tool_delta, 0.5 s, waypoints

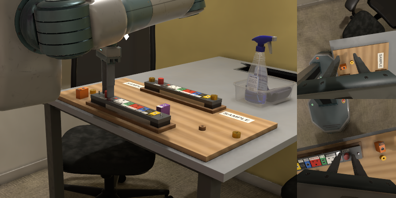R -133 420 1385, 0 100 0, -40 0 92, 42. L -292 332 1604, 0 100 0, 72 0 70, 56. Camera 497, 1 30 95, 100 -2 0

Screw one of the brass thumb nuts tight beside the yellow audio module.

R493491465500500500500 L500500500500500500500
